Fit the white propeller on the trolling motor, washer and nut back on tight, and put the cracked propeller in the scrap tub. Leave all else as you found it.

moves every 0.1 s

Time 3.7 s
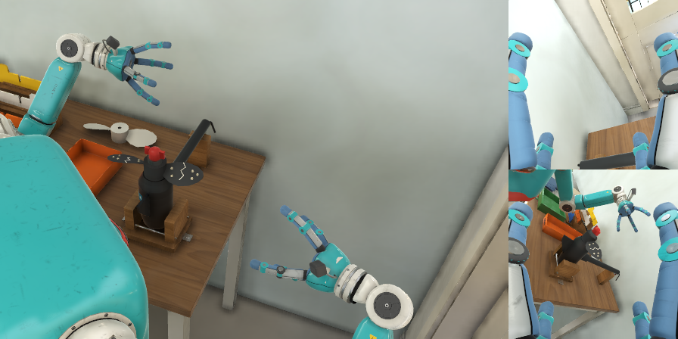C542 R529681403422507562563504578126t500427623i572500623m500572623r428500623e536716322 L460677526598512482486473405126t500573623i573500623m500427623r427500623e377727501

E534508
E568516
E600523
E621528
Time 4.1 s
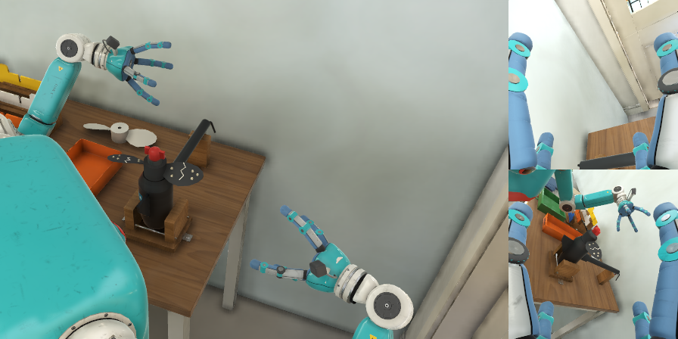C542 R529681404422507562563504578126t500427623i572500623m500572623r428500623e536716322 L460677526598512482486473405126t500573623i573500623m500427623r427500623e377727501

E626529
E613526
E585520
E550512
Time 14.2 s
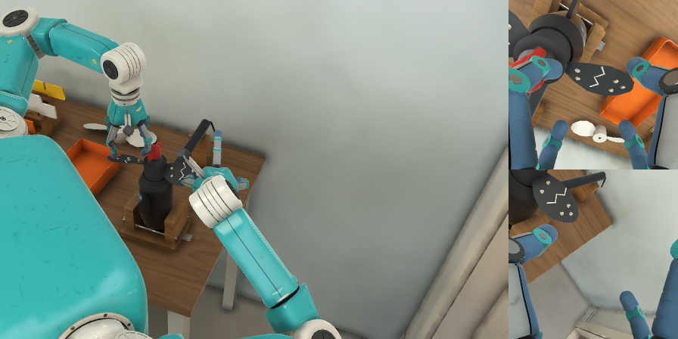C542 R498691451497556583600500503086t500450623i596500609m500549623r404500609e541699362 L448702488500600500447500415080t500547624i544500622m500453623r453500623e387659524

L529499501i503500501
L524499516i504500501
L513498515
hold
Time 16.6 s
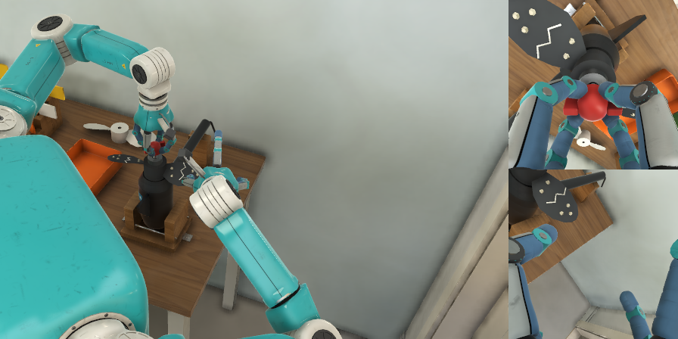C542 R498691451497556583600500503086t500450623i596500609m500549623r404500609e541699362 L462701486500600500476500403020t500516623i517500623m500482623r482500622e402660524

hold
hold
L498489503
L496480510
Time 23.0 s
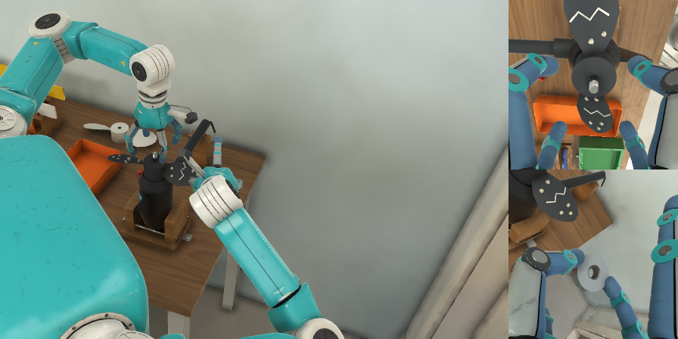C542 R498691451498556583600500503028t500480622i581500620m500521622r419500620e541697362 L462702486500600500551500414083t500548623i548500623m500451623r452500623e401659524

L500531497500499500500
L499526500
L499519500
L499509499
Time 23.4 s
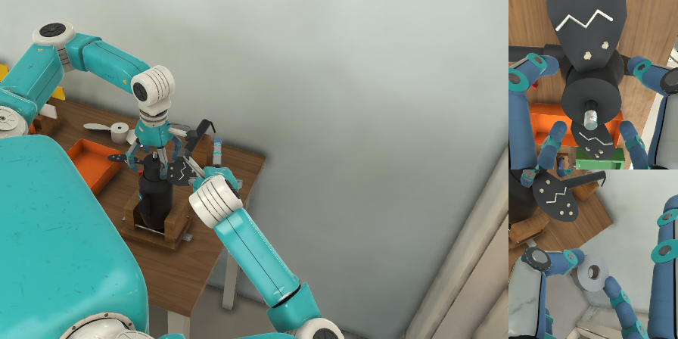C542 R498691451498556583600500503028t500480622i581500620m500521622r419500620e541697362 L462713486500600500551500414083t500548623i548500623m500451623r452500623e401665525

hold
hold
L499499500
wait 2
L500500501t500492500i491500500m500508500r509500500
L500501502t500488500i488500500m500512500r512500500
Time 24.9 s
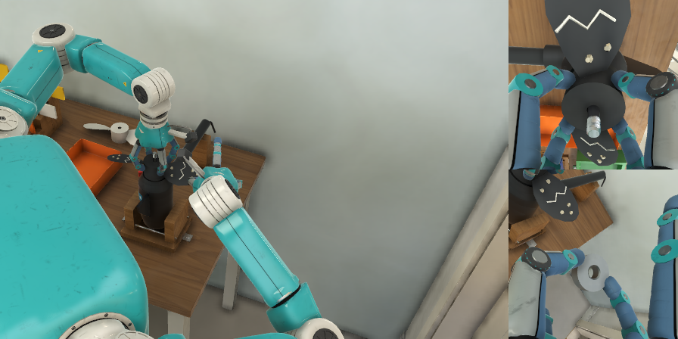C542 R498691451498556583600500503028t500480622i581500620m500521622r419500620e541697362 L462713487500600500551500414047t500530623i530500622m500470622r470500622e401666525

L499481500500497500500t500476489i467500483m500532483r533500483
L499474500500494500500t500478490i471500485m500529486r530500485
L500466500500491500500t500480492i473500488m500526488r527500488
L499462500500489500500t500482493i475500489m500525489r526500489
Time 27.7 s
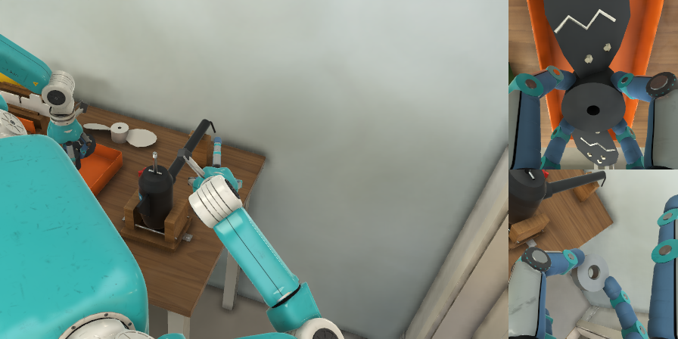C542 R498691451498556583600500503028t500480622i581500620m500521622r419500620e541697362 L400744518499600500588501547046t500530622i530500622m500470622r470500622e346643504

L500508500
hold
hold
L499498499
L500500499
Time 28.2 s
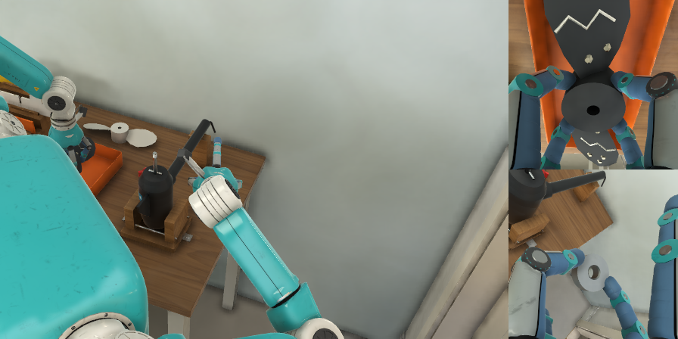C542 R498691451498556583600500503028t500480622i581500620m500521622r419500620e541697362 L400746518500600500587500549046t500530622i530500622m500470622r470500622e347644506

L500509499500502500500
L500518500500504499500
L499525500
L500526500500501500500
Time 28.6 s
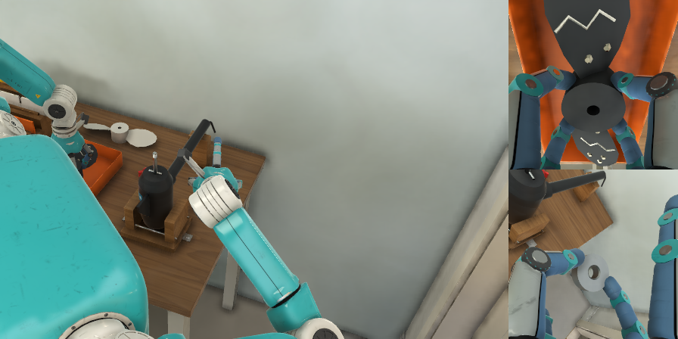C542 R498691451498556583600500503028t500480622i581500620m500521622r419500620e541697362 L400754518500600500589500546046t500530622i530500622m500470622r470500622e349649509

L500521499
L500513499
L499509499
L499507500
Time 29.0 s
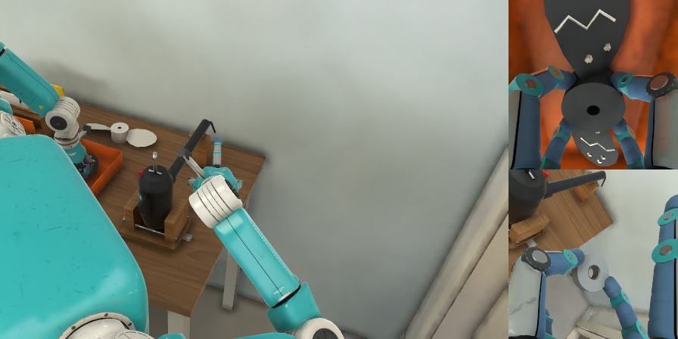C542 R498691451498556583600500503028t500480622i581500620m500521622r419500620e541697362 L400762518500600500589500546046t500530622i530500622m500470622r470500622e352654512

L500504500
hold
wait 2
Lt500491497i487500496m500512496r513500496
L499497500t500500501i499500500m500501500r501500500
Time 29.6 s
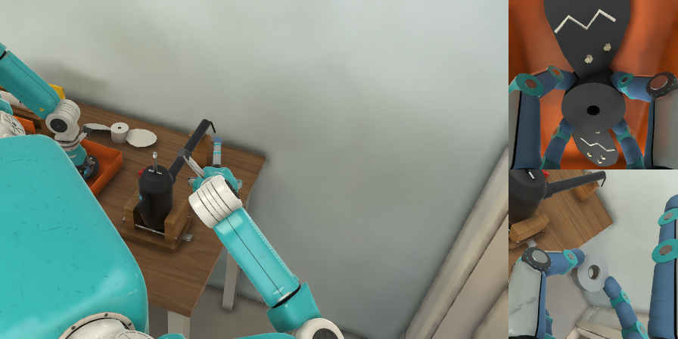C542 R498691451498556583600500503028t500480622i581500620m500521622r419500620e541697362 L400763518500600500589500546046t500530622i530500622m500470622r470500622e352655512

Lt500501500i501500500m500499500r499500500
Lt500502500i502500500m500498500r498500500
Lt500503499i503500500m500497500r497500500
L500497499t500508500i508500500m500492500r492500500
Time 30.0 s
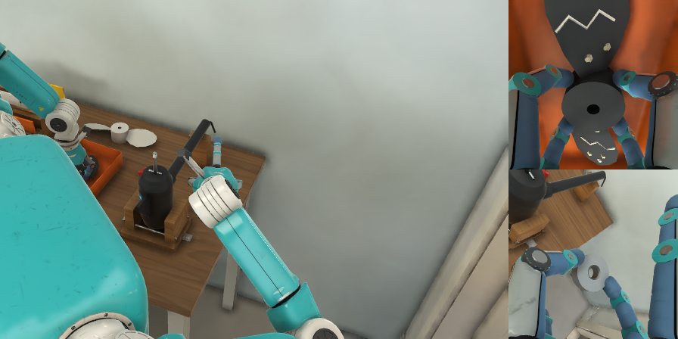C542 R498691451498556583600500503028t500480622i581500620m500521622r419500620e541697362 L400763518500600500589500546052t500533623i533500623m500467623r467500623e352655512

L500488499t500516500i516500500m500483500r484500500
L500478500500501500500t500520500i521500500m500479500r479500500
L499471500500506500500t500516500i517500500m500483500r483500500
L499468500500512500500m500490500
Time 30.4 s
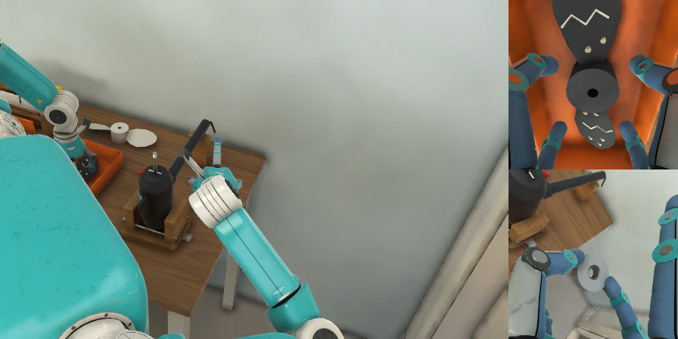C542 R498691451498556583600500503028t500480622i581500620m500521622r419500620e541697362 L400755518500600500590500543090t500552623i551500623m500449623r449500623e350650509

L502472505500516500500
L504479513499518500500i502500500
L507488521499518500500m500499500
L510495527500518500500
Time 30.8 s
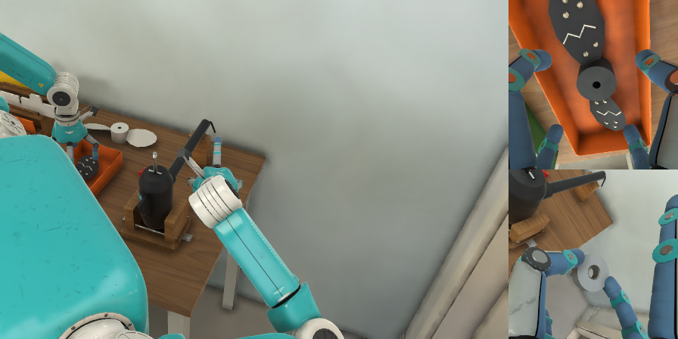C542 R498691451498556583600500503028t500480622i581500620m500521622r419500620e541697362 L401746523500600500598500519097t500556623i555500623m500445623r445500623e348646507

L511498530500519500500
L511499532500518500500
L511499532500518499500
L511499531500519499500
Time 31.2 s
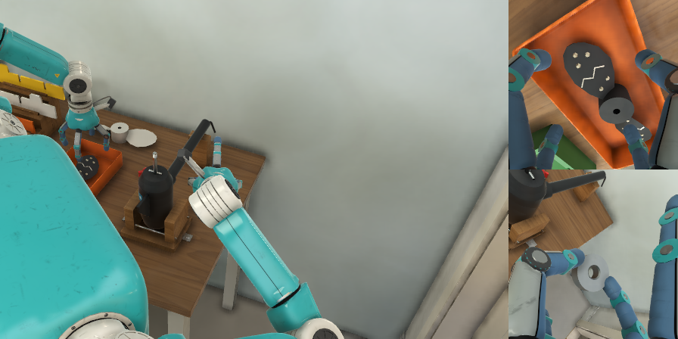C542 R498691451498556583600500503028t500480622i582500620m500521622r418500620e541697362 L406745537500600500600500491097t500556623i555500623m500445623r445500623e352651511

L511499531500519500500
L512499532500518500500e515512511
L512499532500518500500e517511511
L511499532501519500500
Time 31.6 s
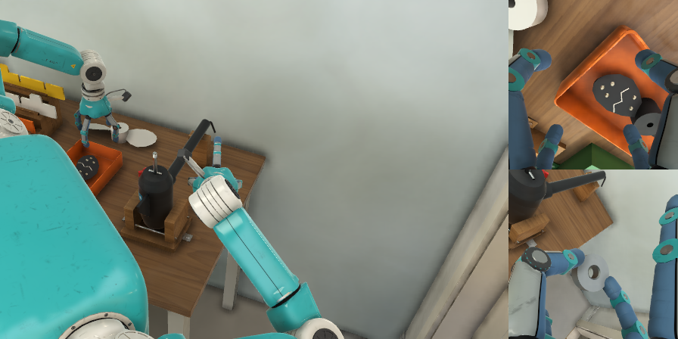C542 R498691451498556583600500503028t500480622i582500620m500521622r418500620e541697362 L411745551500600499593500464097t500556623i555500623m500445623r445500623e359657516

L511499531501519500500
L511499531500518500500
L511499531500518499500
L511500531500519499500
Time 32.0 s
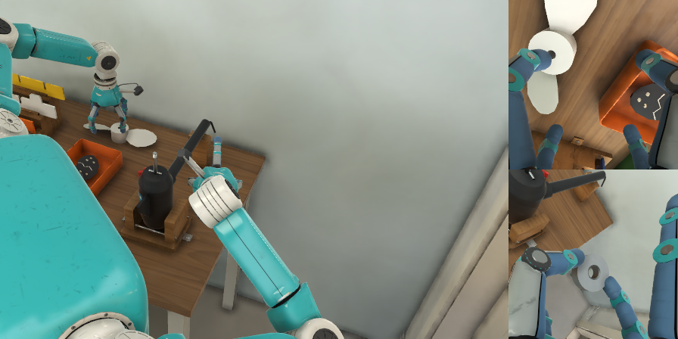C542 R498691451498556583600500503028t500480622i582500620m500521622r418500620e541697362 L416745565500600500580500440097t500556623i555500623m500445623r445500623e367663521

L510503528500519500500
L508507523500518500500
L505513515501517500500
L502517508501515500500
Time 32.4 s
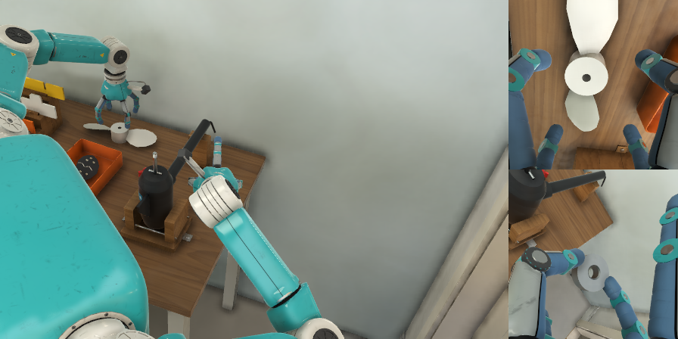C542 R498691451498556583600500503028t500480622i582500619m500521622r418500619e541697362 L420749575500600500560500420097t500556623i555500623m500445623r445500623e376670523

L500516503500511500500
L500512500500508499500
L500506500
hold
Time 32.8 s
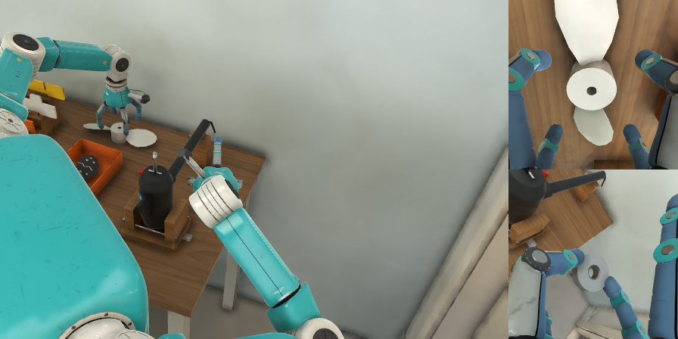C542 R498691451498556583600500503028t500480622i582500619m500521622r418500619e541697362 L420755576500600500550500413097t500556623i555500623m500445623r445500623e378674524

hold
L499498499
hold
L499500500t500495500i495500500m500504500r505500500
L499509501500497500500t500487500i488500500m500512500r512500500
L499518501500495500500i488500500m500512500r512500500
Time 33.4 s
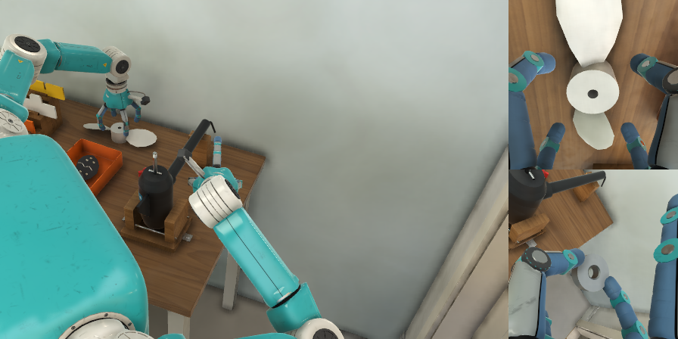C542 R498691451498556583600500503028t500480622i582500619m500521622r418500619e541697362 L420758577500600500553500415083t500548623i549500623m500451623r451500623e379675524

L499518500i488500500m500512500r512500500
L499513500500499500500t500496500i488500500m500512500r512500500
Lt500497500i488500500m500512500r512500500
L499501500t500493500i488500500m500512500r512500500
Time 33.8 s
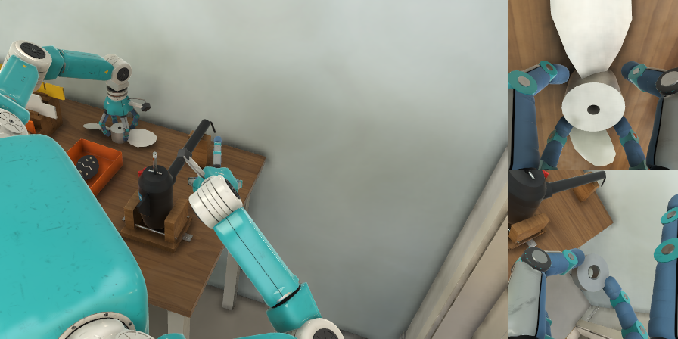C542 R498691451498556583600500503028t500480622i583500619m500521622r417500619e541697362 L420763577500600500554500416064t500541623i536500623m500464623r465500623e381679524

Lt500488500i495500500m500505500r505500500
Lt500489500i495500500m500505500r505500500
L500498499t500496498i491500497m500509497r509500497
Lt500490496i477500491m500523491r523500491
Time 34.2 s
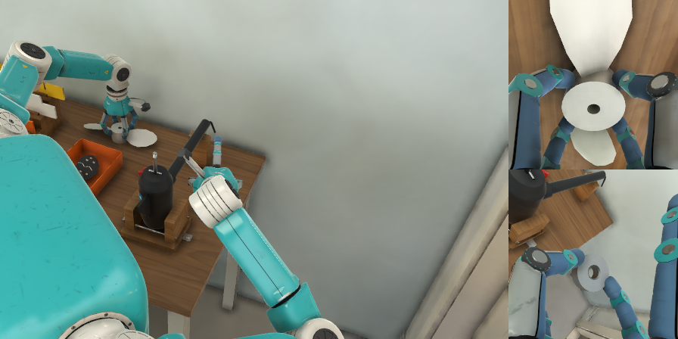C542 R498691451498556583600500503028t500480622i583500619m500521622r417500619e541697362 L420763577500600500554500416049t500532623i531500623m500470623r469500623e381679524

Lt500486494i472500487m500528487r528500487
L499496500t500481492i468500484m500531485r532500484
L499488500t500480491i466500481m500533482r535500481
L500478500
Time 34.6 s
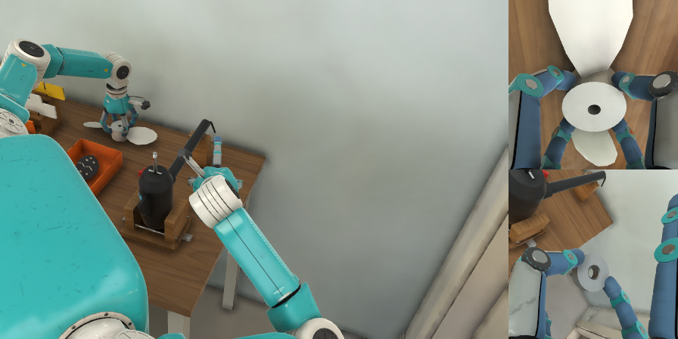C542 R498691451498556583600500503028t500480622i583500619m500521622r417500619e541697362 L420760577500600500554500416046t500531621i530500622m500471622r470500622e380678524

L500466498i466500482
L501456496t500480492m500533482
L503450492i465500481
L505448486
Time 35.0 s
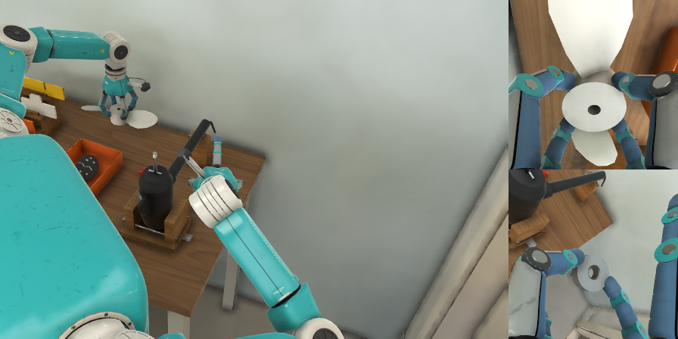C542 R498691451498556583600500503028t500480622i583500619m500521622r417500619e541697362 L421742574500600500554500416046t500531621i530500622m500471622r470500622e375668523

L507449480500500501500
L509451477
L510452475
L511452475500500500500
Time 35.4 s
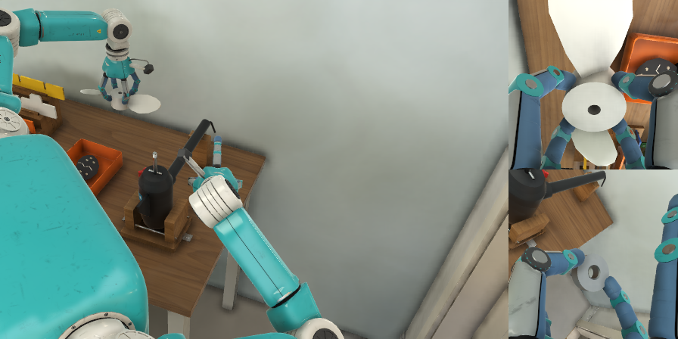C542 R498691451498556583600500503028t500480622i583500619m500521622r417500619e541697362 L425721564500600500554500416046t500531621i529500622m500471622r470500622e369658521

L511452475
L511453474i466501482r535501481
L511455472500499500500e497484495
L513458468
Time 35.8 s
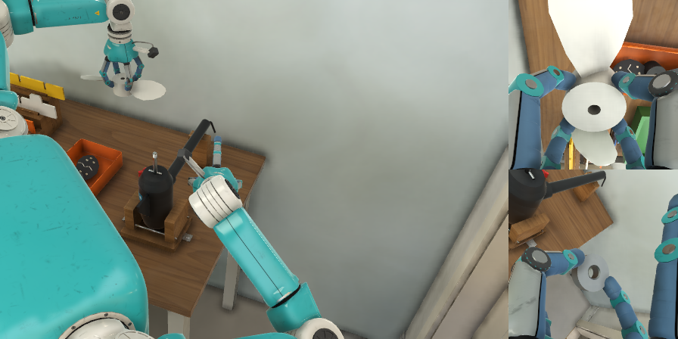C542 R498691451498556583600500503028t500480622i583500619m500521622r417500619e541697362 L431701552500600500555500416046t500531621i530500622m500471622r470500622e367651519

L515463463500500500500
L517470460
L519478456500500500500t500481492i466501482r535501481
L520485453i466501482r535501481
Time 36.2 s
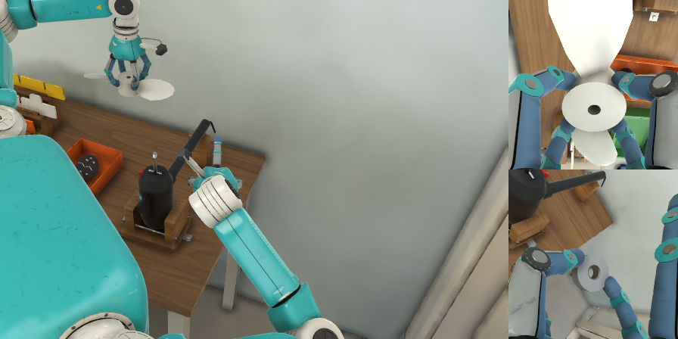C542 R498691451498556583600500503028t500480622i583500619m500521622r417500619e541697362 L439690534500600500555500416046t500531621i530500622m500471622r470500622e369648518

Rm500475486 L521492452500500500500i466501482r535501481
L522496452i466501481r535501481
L521499451i466501481r535501481e521498505
L521499451i466502481r535502481e527496504
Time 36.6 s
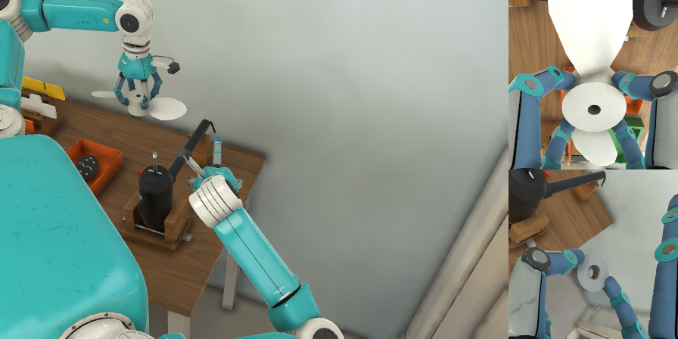C542 R498691451498556583600500503028t500480622i583500619m500521622r417500619e541697362 L449689513500600500555500416046t500531621i530500622m500471622r470500622e377647520

L521498451i466502481r535502480
L521498452500499500500i465502481r535502480
L519499456i465502481r535502480
L516500462500500499500i465502481r535502480
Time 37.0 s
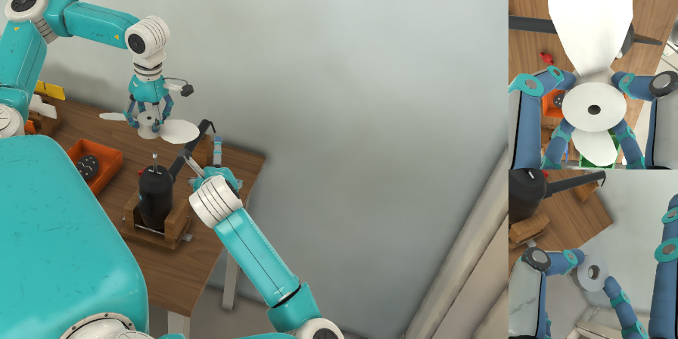C542 R498691451498556583600500503028t500480622i583500619m500521622r417500619e541697362 L459689493499600500555500417046t500531621i530500622m500471622r470500622e392646522

L511504473i465502481r535502480
L507509484i465502481r535502480
L503513492i465502481r535502480
L501513496i465502481r535502480
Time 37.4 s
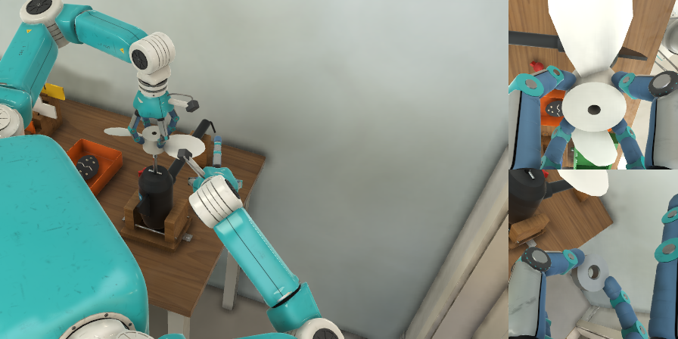C542 R498691451498556583600500503028t500480622i583500619m500521622r417500619e541697362 L462694487500600500555500417046t500531621i530500622m500471622r470500622e399648522

L500507498i465502481r535502480
L499501499i465502481r535502480
Li465502481r535502480
Li465502481r535502480
L499499500i465502481m500534481r535502480
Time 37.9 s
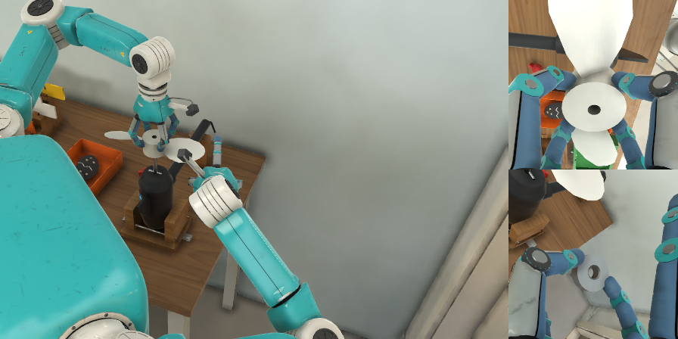C542 R498691451498556583600500503028t500480622i583500619m500521622r417500619e541697362 L462696486500600500555500416046t500531621i530500622m500471622r470500622e400649522

L498501500500501500500i465502481r535502480
L498504500i465503481r535503480
L498505500500501500500i465503481r535503480
L499505500i465503481r535503480
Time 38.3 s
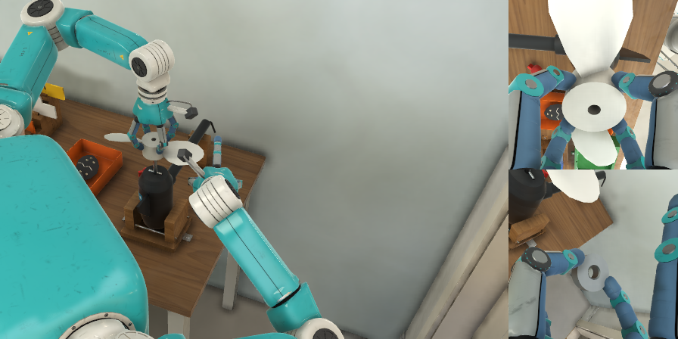C542 R498691451498556583600500503028t500480622i583500619m500521622r417500619e541697362 L461698487500600500554500416046t500531621i530500622m500471622r470500622e399650523

L499505500i465503481r535503480
L499505499i465503481r535503480
L499503499i465503481r535503480
Li465503480r535503480
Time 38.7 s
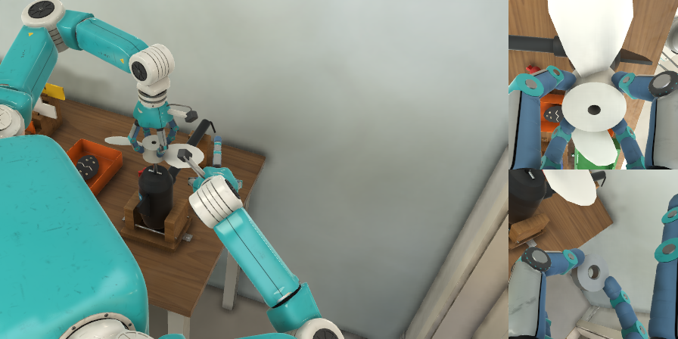C542 R498691451498556583600500503028t500480622i583500619m500521622r417500619e541697362 L461700487500600500554500416046t500531621i530500622m500471622r470500622e399651523

Li465503480r535503480
Li465503480r535503480
L499501500i465503480r535503480
L499510500i465503480r535503480
L498520500i465503480r535503480
